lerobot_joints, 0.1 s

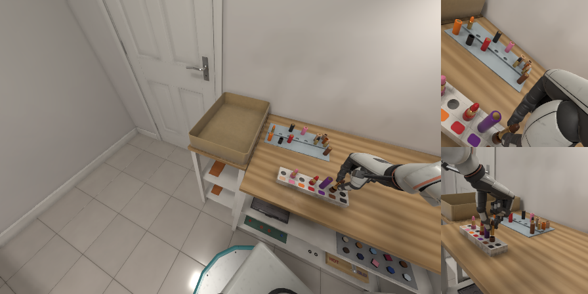R joints -2 -13 128 18 39 -54, 517 90 94, 1 0 -100, 89 45 1, 1, tips 21 50 176, 23 81 178, 9 64 89, -15 60 80, -31 59 73. Torso joints 347. Base. Camera -5 213 611, 46 48 -75, 72 -70 0
{"j1.pos": -1.7, "j2.pos": -13.5, "j3.pos": 128.3, "j4.pos": 17.7, "j5.pos": 38.8, "j6.pos": -54.1, "grip.pos": 1, "thumb_x.pos": 21.3, "thumb_y.pos": 49.8, "thumb_z.pos": 176.3, "index_x.pos": 22.6, "index_y.pos": 81.0, "index_z.pos": 178.2, "middle_x.pos": 9.3, "middle_y.pos": 64.2, "middle_z.pos": 89.3, "ring_x.pos": -14.5, "ring_y.pos": 60.0, "ring_z.pos": 80.0, "little_x.pos": -30.9, "little_y.pos": 59.1, "little_z.pos": 72.7, "t1.pos": 347.3, "forward.pos": 0.0, "left.pos": 0.0, "turn_left.pos": 0.0}

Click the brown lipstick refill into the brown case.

{"j1.pos": -1.3, "j2.pos": -14.1, "j3.pos": 129.4, "j4.pos": 20.0, "j5.pos": 37.5, "j6.pos": -55.8, "grip.pos": 0, "thumb_x.pos": 23.5, "thumb_y.pos": 66.3, "thumb_z.pos": 170.8, "index_x.pos": 25.7, "index_y.pos": 64.2, "index_z.pos": 172.5, "middle_x.pos": 9.2, "middle_y.pos": 64.1, "middle_z.pos": 89.0, "ring_x.pos": -14.8, "ring_y.pos": 60.5, "ring_z.pos": 79.6, "little_x.pos": -30.3, "little_y.pos": 59.0, "little_z.pos": 72.7, "t1.pos": 347.2, "forward.pos": 0.0, "left.pos": -0.1, "turn_left.pos": 0.0}
